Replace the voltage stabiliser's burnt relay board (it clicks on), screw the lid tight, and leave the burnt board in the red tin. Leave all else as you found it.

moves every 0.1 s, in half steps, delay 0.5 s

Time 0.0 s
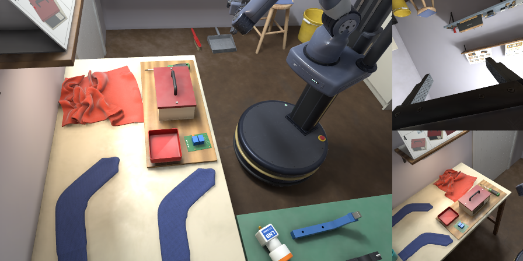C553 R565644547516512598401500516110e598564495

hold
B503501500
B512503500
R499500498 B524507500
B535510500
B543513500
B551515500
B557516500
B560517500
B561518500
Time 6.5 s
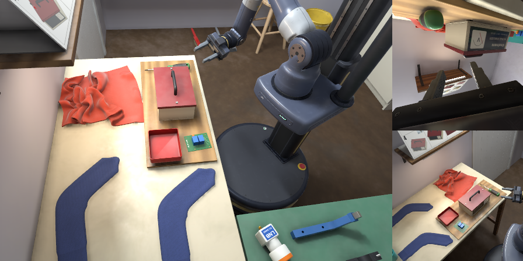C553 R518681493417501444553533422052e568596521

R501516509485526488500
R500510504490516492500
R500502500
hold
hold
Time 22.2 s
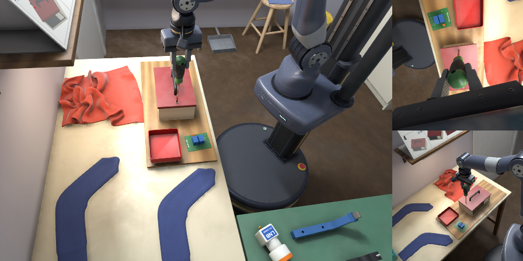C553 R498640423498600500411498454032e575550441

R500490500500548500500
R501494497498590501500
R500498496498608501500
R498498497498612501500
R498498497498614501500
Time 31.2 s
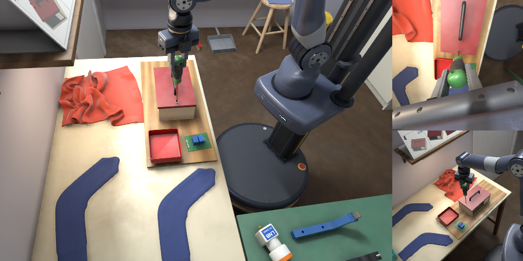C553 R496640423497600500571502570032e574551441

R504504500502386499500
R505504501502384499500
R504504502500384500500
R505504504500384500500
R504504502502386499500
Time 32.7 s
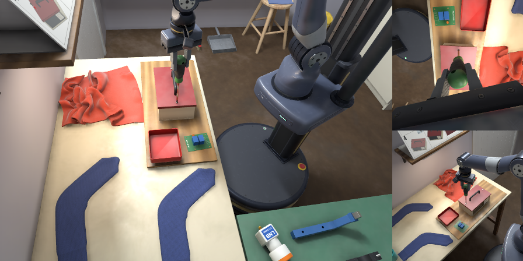C553 R498640423498600500413498450032e576550441

R501494497498590501500
R500498496498608501500
R499498498498614501500
R499498498498614501500
R497498499498614501500
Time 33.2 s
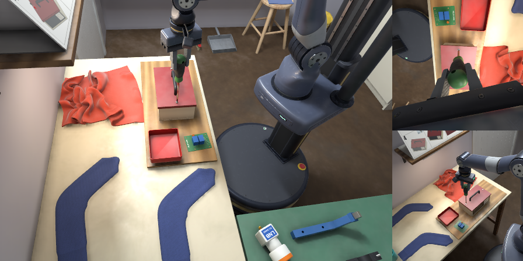C553 R498639423498600500407498464032e576550441

R497500499498612501500
R496500500498614501500
R496498500498612501500
R497498502498614501500
R498498504498614501500
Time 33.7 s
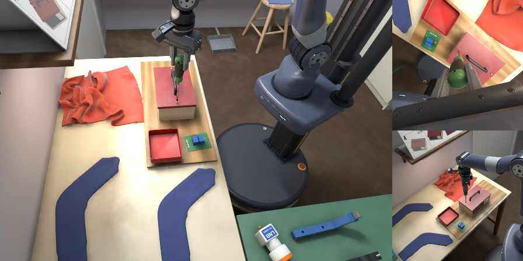C553 R497638422497600500423498564032e576550441

R498498504498612501500
R500500504498614501500
R500500504498614501500
R500498504498612501500
R500498504498612501500
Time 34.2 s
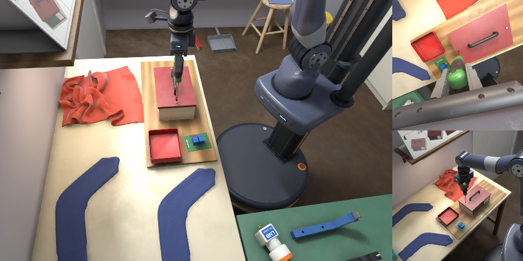C553 R496638422497600500520501598032e575550441

R501500506498614501500
R503500505498614501500
R505500504498614501500
R505500504498612501500
R504500502498614501500
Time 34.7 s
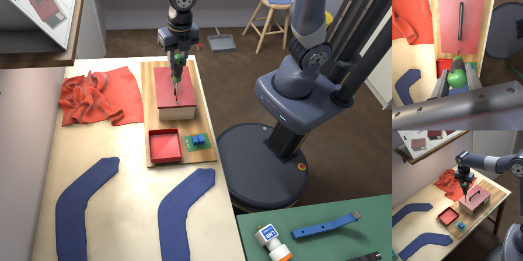C553 R496638423497600500596503529032e575550441

R504502502500606500500
R503504501500564500500
R503506501500514500500
R500506500502456499500
R498504501502410499500
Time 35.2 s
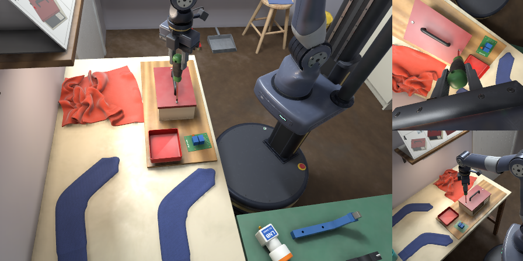C553 R496639424498600500570502429032e575550441

R498504501502390499500
R497504499502386499500
R497504499502386499500
R499504498502384499500
R501504497502386499500
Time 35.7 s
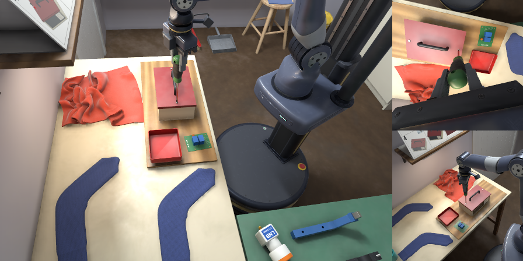C553 R496640424498600500574502433032e574551441

R500504496503384501500
R501504497502384499500
R501504497502386499500
R503504498502386499500
R503504498502386499500
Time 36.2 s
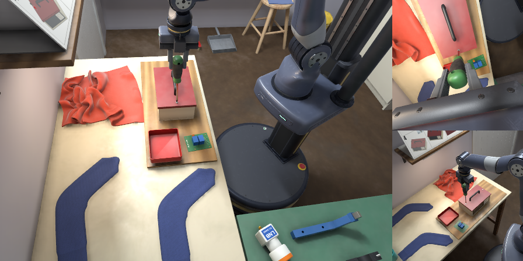C553 R496640423497600500594502534032e574551441

R504504500500384500500
R504504500500384500500
R504504500502386499500
R504504500502386499500
R505504501502386499500
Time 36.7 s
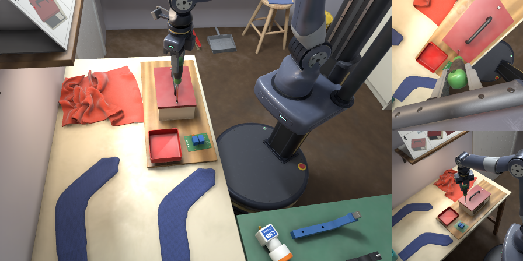C553 R496640422497600500515500599032e574551440

R505504504500384500500
R505504504502384499500
R503504505502386499500
R503504505502386499500
R503504505502392499500
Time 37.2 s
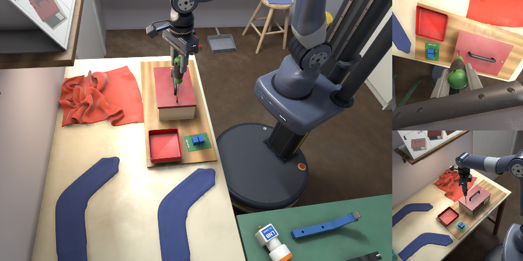C553 R497640422497600500420498560032e575550440

R502504503502434499500
hold
hold
hold
R501496502
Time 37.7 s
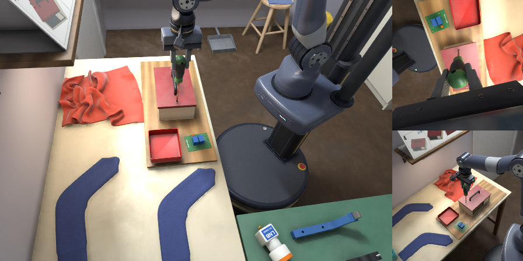C553 R498640423497600500409497459032e576550441

R501490502500506500500
R502490499500546500500
R501494497500590500500
R500498496498610501500
R498498497498612501500
R499498498498612501500
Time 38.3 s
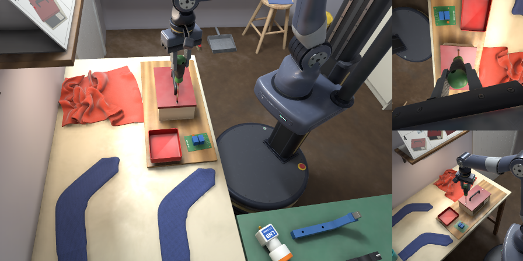C553 R498639423498600500413498451032e576550441

R497500499498614501500
R497498499498614501500
R496498500498614501500
R497498502498614501500
R497500502498614501500
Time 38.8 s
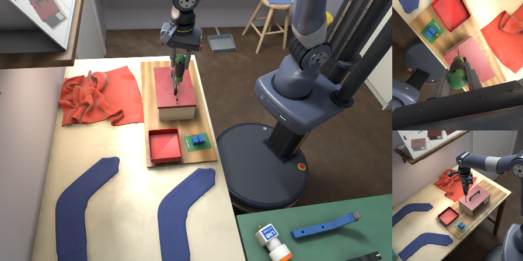C553 R498638422497600500407498536032e576550441

R497500502498614501500
R498498504498612501500
R499498505498614501500
R500498504498614501500
R500500504498614501500
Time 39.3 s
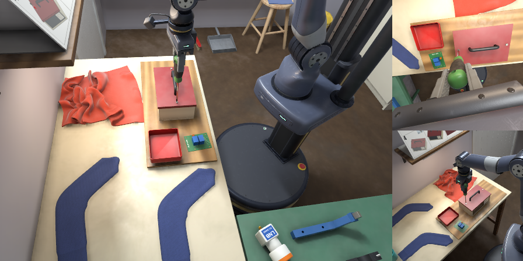C553 R496638422497600500488500599032e575550440

R501500506498612501500
R503498505498612501500
R503498505498612501500
R505500504500612500500
R504500502500614500500
